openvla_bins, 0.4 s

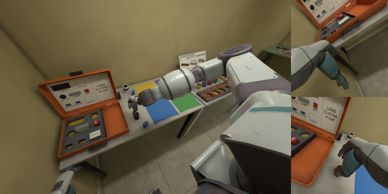R -101 98 749, -20 75 63, -41 -65 64, 50, tips 21 23 153, 30 93 155, 6 93 154. L -381 480 537, 0 71 71, 43 64 -64, 119, tips 21 14 152, 30 -130 154, 6 -130 154. Base. Head -32 45. Camera 1523, 0 -71 -71

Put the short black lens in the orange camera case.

145 133 140 127 125 130 106 128 128 128 128 128 128 128 128 128 128 128 128 128 128 128 255 128 128 128 128 128 128 128 128 128 128 128 128 128 128
